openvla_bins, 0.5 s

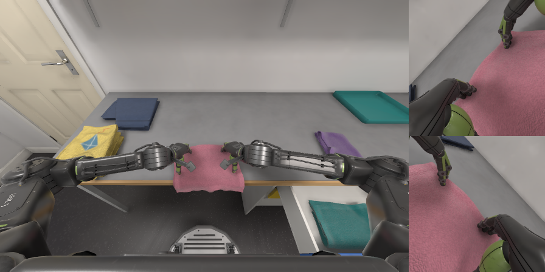R 110 110 615, -2 64 77, -34 -73 60, 96, tips 16 -5 124, 21 106 124, 4 106 125, -13 107 122, -28 104 103. L -90 116 611, 1 64 77, -33 73 -60, 96, tips 16 6 123, 21 -106 124, 4 -106 125, -13 -107 122, -28 -104 102. Base. Head 0 49. Camera 1354, 0 -66 -75

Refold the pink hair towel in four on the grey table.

128 120 134 124 130 127 255 128 128 128 128 128 128 128 129 129 128 128 128 128 128 128 128 120 134 124 126 130 255 128 128 128 128 128 128 128 129 128 128 128 128 128 128 128 128 128 128 128 128
